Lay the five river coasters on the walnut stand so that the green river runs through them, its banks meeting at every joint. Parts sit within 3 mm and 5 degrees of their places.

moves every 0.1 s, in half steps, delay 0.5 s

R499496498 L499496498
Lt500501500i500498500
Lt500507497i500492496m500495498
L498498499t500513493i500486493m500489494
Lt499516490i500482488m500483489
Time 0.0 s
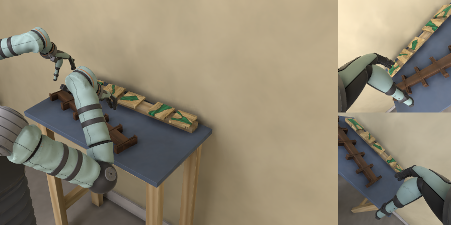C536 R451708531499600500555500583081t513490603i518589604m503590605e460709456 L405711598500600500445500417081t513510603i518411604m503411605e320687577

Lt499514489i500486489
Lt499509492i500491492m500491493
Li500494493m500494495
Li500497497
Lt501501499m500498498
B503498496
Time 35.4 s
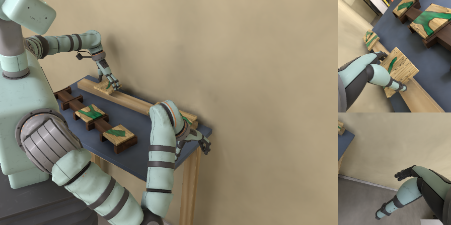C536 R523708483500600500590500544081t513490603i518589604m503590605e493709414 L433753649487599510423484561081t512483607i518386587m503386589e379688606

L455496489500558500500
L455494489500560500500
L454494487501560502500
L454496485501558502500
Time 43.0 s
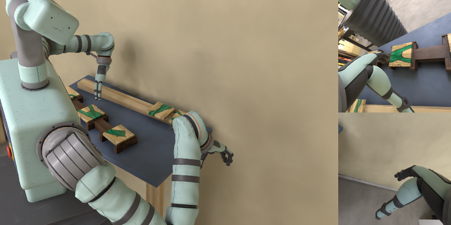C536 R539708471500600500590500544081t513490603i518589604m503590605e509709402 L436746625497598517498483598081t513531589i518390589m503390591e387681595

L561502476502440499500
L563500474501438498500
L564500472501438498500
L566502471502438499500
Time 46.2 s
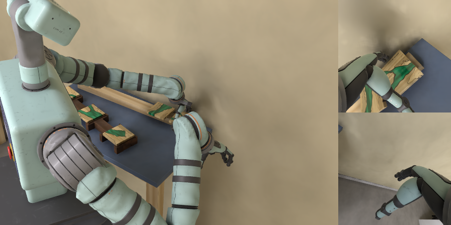C536 R539708471499600500590500544081t513490603i518589604m503590605e509709402 L521760595492599485454483413081t513531589i518390589m503390591e440699576

Lt502497504
Lt503492507
Lt503492507
Lt503493506
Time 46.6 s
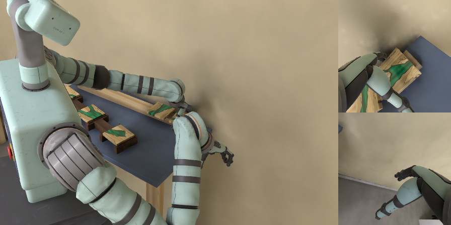C536 R539708471499600500590500544081t513490603i518589604m503590605e509709402 L522762595492599485454483413081t513531589i518390589m503390591e441700574

Lt500489507
Lt497488506
Lt494488505
Lt495487504
Lt496487504
Lt497487503
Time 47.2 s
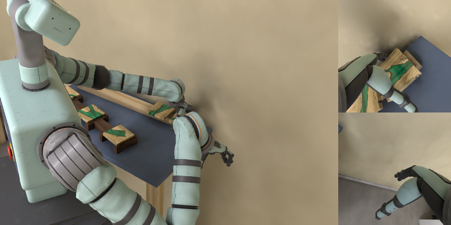C536 R539708471499600500590500544081t513490603i518589604m503590605e509709402 L522762595492599485454483413081t516523597i518390589m503390591e440700575

Lt499487502
Lt500487502
Lt501487501
Lt502488501
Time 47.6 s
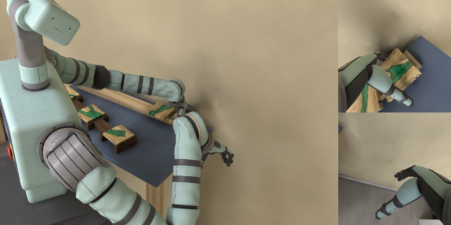C536 R539708471499600500590500544081t513490603i518589604m503590605e509709402 L522762595492599485454483413081t511509604i518390589m503390591e440700575

Lt503488501
Li500502502
Lt503491500
Li499504503m500502501
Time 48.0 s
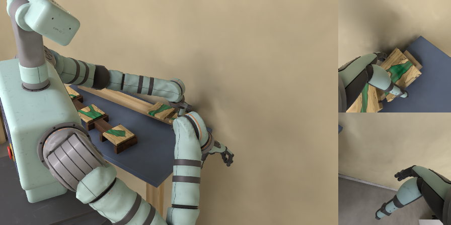C536 R539708471499600500590500544081t513490603i518589604m503590605e509709402 L522762595492599485454483413081t509493607i518390589m503390591e440700575

hold
L499496498t499493500i500504503
L499488498
L498482499
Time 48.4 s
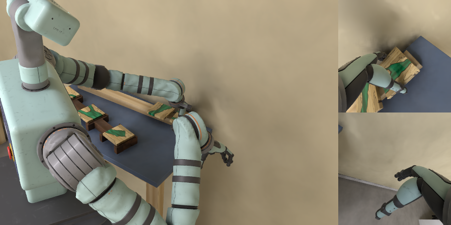C536 R539708471500600500590500544081t513490603i518589604m503590605e509709402 L521762595492599485454483413081t511487607i518387588m503388590e440700575

L498474499
L496466499
L492470500
L487478501
hold
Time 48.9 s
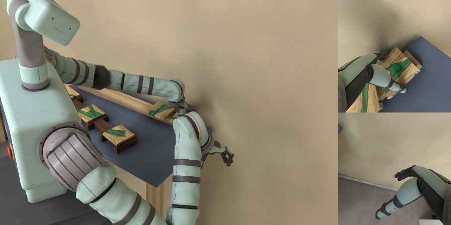C536 R539708471499600500590500544081t513490603i518589604m503590605e509709402 L522762595492599485454483413081t511487607i518388588m503388590e440699575

L496494499
hold
L498496499
L496496499
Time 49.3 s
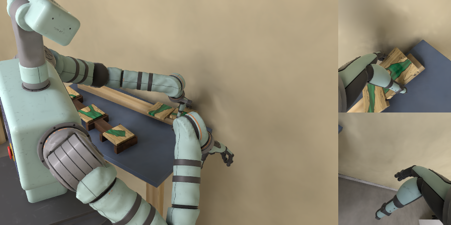C536 R539708471499600500590500544081t513490603i518589604m503590605e509709402 L521756595492599485454483413081t510487607i518388588m503388590e439698577

L489490501500508500500
L478486504500518500500
L459488507500532500500
L442490513500544500500
L431492518498552499500
L424494520498558499500e413476542
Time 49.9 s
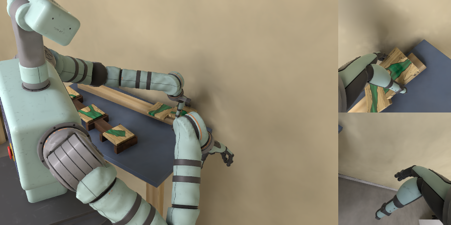C536 R539708471499600500590500544081t513490603i518589604m503590605e509709402 L520755595492599485454483413081t510487607i518388588m503388590e438698578

L422494520500562500500
L421496521500562500500
L423496522498562499500
L425496523498562501500
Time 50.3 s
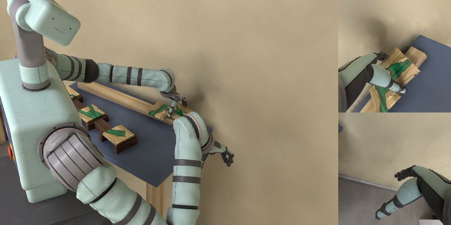C536 R539708471499600500590500545081t513490603i518589604m503590605e509709402 L512753597489599487435483425081t510487607i519388588m504388590e427698584

L427496523498562501500
L427496523498562499500
L428496521500562500500
L429496522500562500500
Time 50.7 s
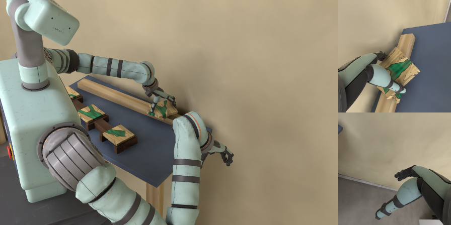C536 R539708471499600500590500544081t513490603i518589604m503590605e509709402 L495753602485599494409483462081t510487607i519388588m504388590e408692592

L431498522499562502500
L432498520499564502500
L434496521499564502500
L434496519498562499500
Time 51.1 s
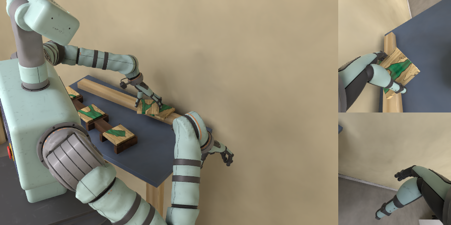C536 R539708471499600500590500544081t513490603i518589604m503590605e509709402 L479753607483599501402483508081t510487607i519388588m504388590e395686594

L435496517498562501500
L435496517499562502500
L437498516501562502500
L438498514499562502500
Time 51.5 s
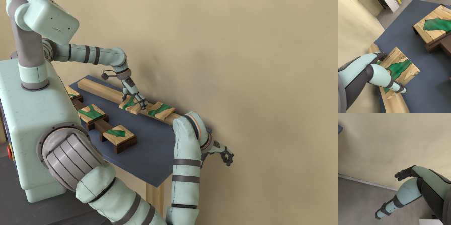C536 R539708471500600500590500544081t513490603i518589604m503590605e509709402 L464753613485598509416483552081t510487607i519388588m504388590e389685594

L438496514499562502500
L439496512500562500500
L437496511500564500500
L437496509501562502500
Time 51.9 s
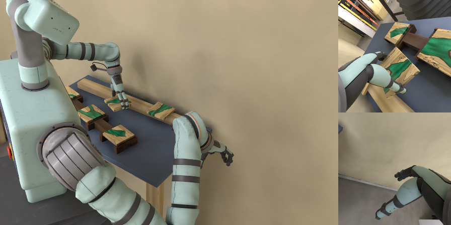C536 R539708471500600500590500544081t513490603i518589604m503590605e509709402 L450753617490599514449483585081t510487607i519388588m504388590e387684594

L438496507501562502500
L438498507501562502500
L441500504499560502500
L443504503500556500500
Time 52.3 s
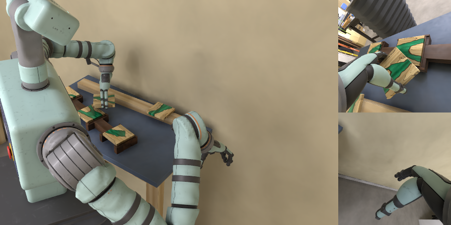C536 R539708471499600500590500544081t513490603i518589604m503590605e509709402 L437753621498599517494483598081t510487607i519388588m504388590e386682594

L456508502500546500500
L467512499499534502500
L482516497502520501500
L494518498502508501500
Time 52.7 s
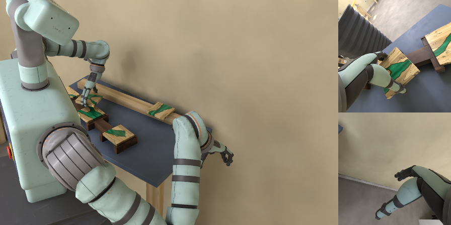C536 R539708471500600500590500544081t513490603i518589604m503590605e509709402 L424753623506598517540482590081t510487607i519388588m504388590e381680594

L499512498
L499502496500500500500
L499496496
hold
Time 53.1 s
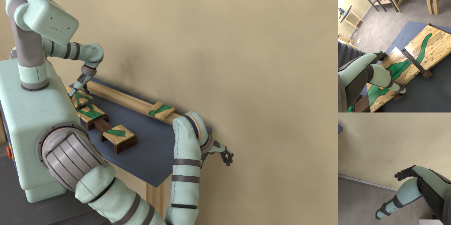C536 R538708471500600500590500544081t513490603i518589604m503590605e509709402 L414756624511598513569483570081t510487607i519388588m504388590e375679592

hold
L501498498
L502502499
L501504498
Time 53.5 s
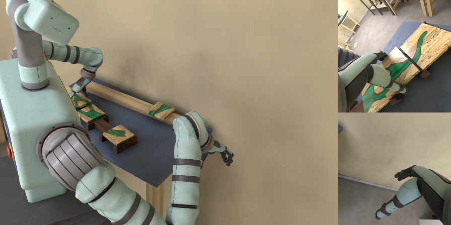C536 R539708471499600500590501544081t513490603i518589604m503590605e509709402 L413759624512598513572482568081t510487607i519388588m504388590e375682592

L499506498
L499508498
L499508498
hold
L501498496
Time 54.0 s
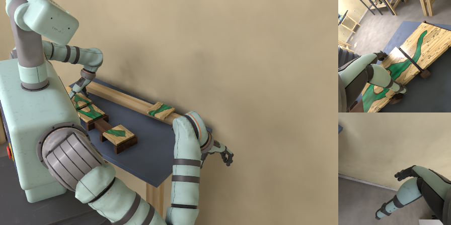C536 R539708471500600500590500544081t513490603i518589604m503590605e509709402 L413759624512598513572482568081t510487607i519388588m504388590e376682592

hold
hold
L499496498t503494500i500503502
Lt501498500i500501501m500501500
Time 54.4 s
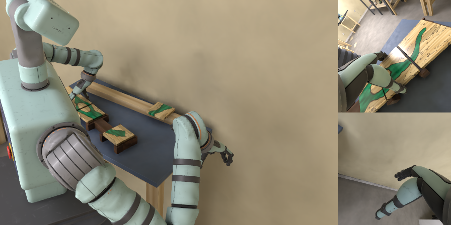C536 R539708471500600500590500544081t513490603i518589604m503590605e509709402 L413762624512598513572482568081t510487607i519388588m504388590e376684591

L497494497t499501500i500500501m500499500
L497490495t498501500i500500501m500499500
L497480495500498500500t499502500i500501500m500501500
L497470495500496500500t500502500m500501500
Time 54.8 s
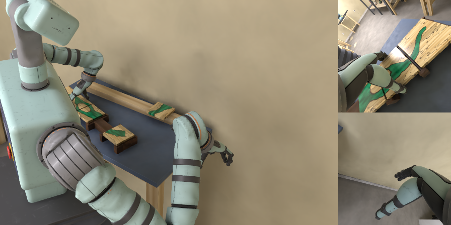C536 R539708471500600500590500544081t513490603i518589604m503590605e509709402 L414762624512598514572482568081t510487607i519388588m504388590e376684591

L503458497500486500500t500509498
L517452499500474500500t501523493i500501500
L546456498498462499500t499533487i499501501
L574464496498450499500t501530485m500501500
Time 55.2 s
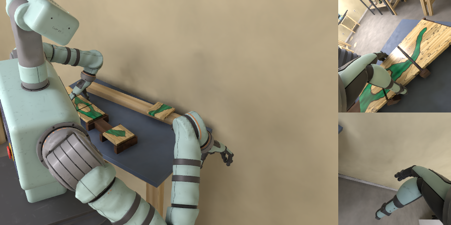C536 R539708471500600500590500544081t513490603i518589604m503590605e509709402 L413761623512598514571482568081t510489607i519387588m504387590e376684591

L591478494500444500500t502520488
L599488495500442500500i500501501
L602494491501440498500t501505496
L601496489501440498500
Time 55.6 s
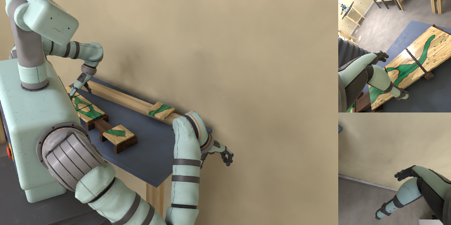C536 R538708471500600500590500544081t513490603i518589604m503590605e509709402 L416753623509598515561482577081t511504604i519389588m504389590e375678593

L599496488501440498500
L599496488501440498500
L599496486501440498500
L599496486502440499500
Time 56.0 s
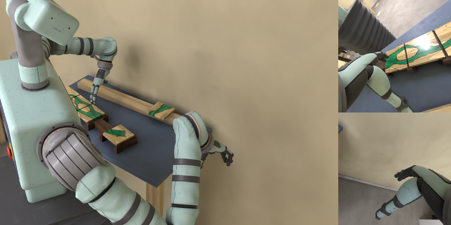C536 R539708471499600500590501544081t513490603i518589604m503590605e509709402 L437749623502599517523483596081t512529591i518390589m504390590e387680595

L600496484502440499500
L600498484503442497500
L598498484503444497500
L589500486501446498500
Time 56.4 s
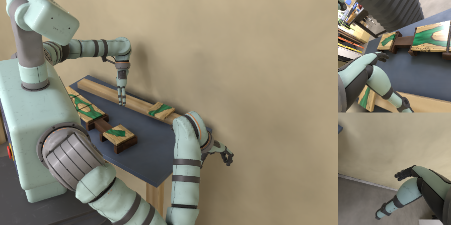C536 R539708471500600500590500544081t513490603i518589604m503590605e509709402 L459749621495599516477483596081t512531589i518390590m504390590e401684595

L572504487501456498500
L553508490502468499500
L527516493502482499500
L507522496502494499500
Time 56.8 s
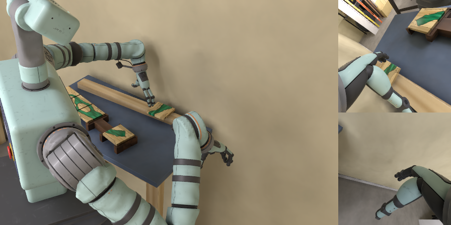C536 R539708471500600500590500544081t513490603i518589604m503590605e509709402 L481749618488598513438483576081t512531589i518390590m504390590e413687594

L498514499
L496504499
hold
L499496498
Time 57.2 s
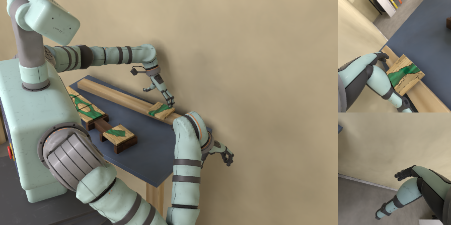C536 R539708471499600500590500544081t513490603i518589604m503590605e509709402 L496751616485599509418483555081t512531589i518390590m504390590e423688591

L499498498
L497508495
L497520495
L497526497
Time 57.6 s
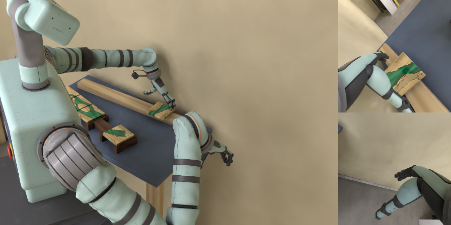C536 R539708471500600500590500544081t513490603i518589604m503590605e509709402 L496754616485599509417483553081t512531589i518390590m504390590e425690589

L497524497
L497518497
L499510496
L499502498
L499498498
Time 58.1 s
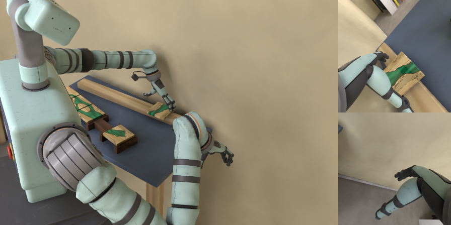C536 R539708471500600500590500544081t513490603i518589604m503590605e509709402 L496756616485599509417483553081t512531589i518390590m504390590e425691588

L499498498m500500501
hold
Lt502498503
Lt502494506
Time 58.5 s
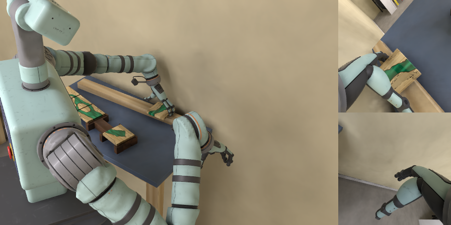C536 R539708471499600500590500544081t513490603i518589604m503590605e509709402 L496761615485599509417483553081t512531589i518390590m504390590e427693587

Lt503490508
Lt502494505
Lt502489506
Lt499489506
Lt499489506
Lt500488505
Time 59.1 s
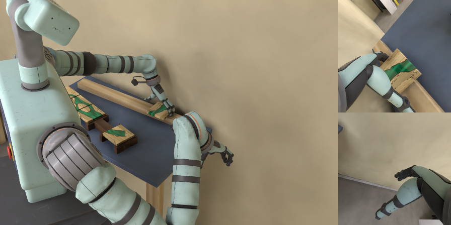C536 R539708471500600500590500544081t513490603i518589604m503590605e509709402 L496761615486599509417483553081t514529592i518390590m504389591e427693587

Lt498488504
Lt496487503
Lt497487502
Lt498487502
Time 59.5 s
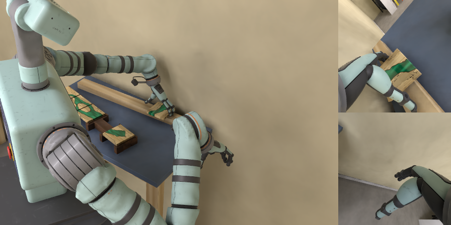C536 R539708471500600500590500544081t513490603i518589604m503590605e509709402 L496761615486599509417483553081t515515601i518390590m504389591e427693587

Lt502488501
Lt503488501
Lt503488500
Lt503488500
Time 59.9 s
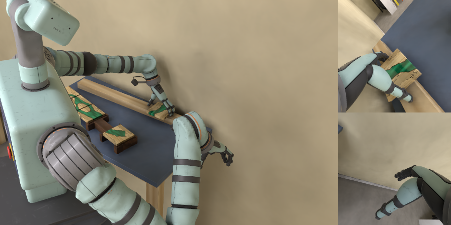C536 R539708471500600500590500544081t513490603i518589604m503590605e509709402 L496761615486599509417483553081t513503605i518390590m504389591e427693587

Lt503488499
Lt503488500
Lt503488499
L499496498t503489500
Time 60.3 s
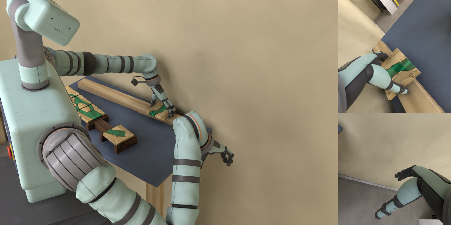C536 R539708471500600500590500544081t513490603i518589604m503590605e509709402 L496761615486599509417483553081t513489607i518390589m504389591e427693587

L499488498i500504503
L498480499
L496472499
L497468497
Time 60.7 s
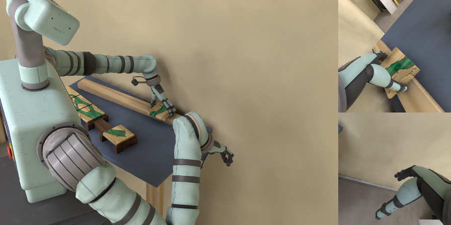C536 R539708471500600500590500544081t513490603i518589604m503590605e509709402 L496761615486599509417483553081t515485607i518387588m504388590e427693587

L493472494
L490480493
hold
L497494497
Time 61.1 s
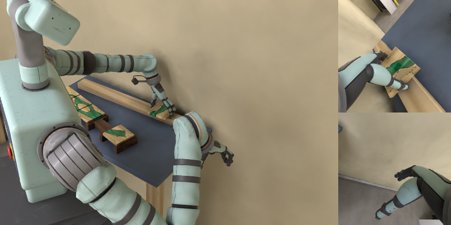C536 R539708471499600500590501544081t513490603i518589604m503590605e509709402 L496760615485598509417483554081t518484607i518387587m504387590e427692587

hold
hold
L491492493501494498500
L480488488501486498500
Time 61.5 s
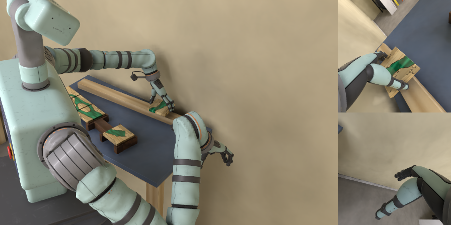C536 R539708471500600500590500544081t513490603i518589604m503590605e509709402 L495755615485598510417483553081t518484608i518387587m504387590e423690590

L464488481500478500500
L449490473500472500500
L435492465500462500500
L424494460498454499500
L415496453498450499500
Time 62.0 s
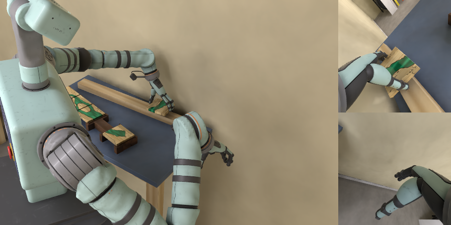C536 R539708471499600500590501545081t513490603i518589604m503590605e509709402 L494754614486599509416483552081t518484608i518387587m504387590e420690590

L410498450499446502500
L409498447498444501500
L411496446498444499500
L413496447498444501500
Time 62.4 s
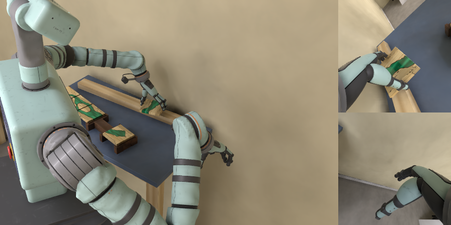C536 R539708471499600500590500545081t513490603i518589604m503590605e509709402 L484753609484598507407482532081t518484608i518387587m504387590e403688594

L415498447498444501500
L422500453498448499500
L430502460500454500500
L447506468499462502500
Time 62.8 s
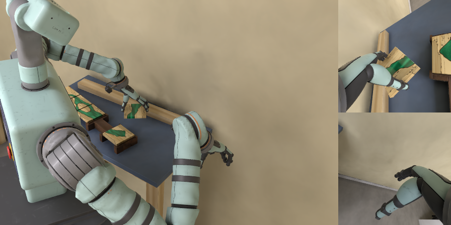C536 R539708471499600500590500544081t513490603i518589604m503590605e509709402 L462753597483598499402483487081t518484608i518387587m504387590e377676594

L463510477499472502500
L479516486500484500500
L493518494500494500500
L501510498
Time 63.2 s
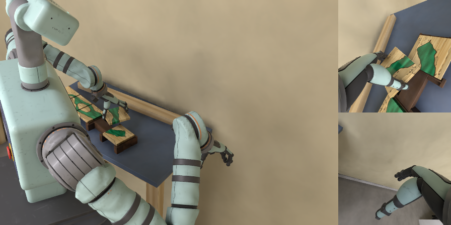C536 R539708471499600500590500544081t513490603i518589604m503590605e509709402 L446753588485598492413483454081t518484608i518387587m504387590e367672590

hold
hold
L499496498
hold
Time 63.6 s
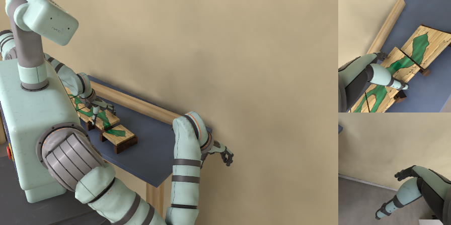C536 R539708471499600500590500544081t513490603i518589604m503590605e509709402 L437756582487598488425482436081t518484608i518387587m504387590e360675587

L499500498501500502500
L498502499501502502500
L498504499501502502500
L498506499
L499508498
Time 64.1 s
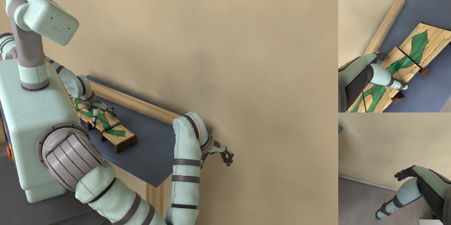C536 R539708471499600500590500544081t513490603i518589604m503590605e509709402 L437758582486598488426482436081t518484608i518387587m504387590e360677586

L499508498
L499504498
hold
hold
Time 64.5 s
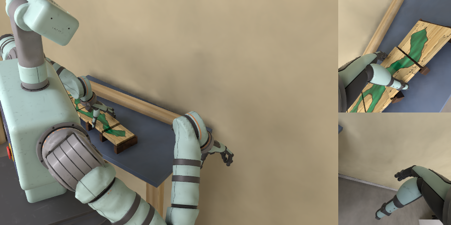C536 R539708471500600500590500544081t513490603i518589604m503590605e509709402 L437759583484598489425481436081t518484608i518387587m504387590e361678586

Lt499495500i500502502m500501501
Lt500501500i500500501m500501500
L500496500i500501500m500501500
L502492501t501501500i500501500m500501500
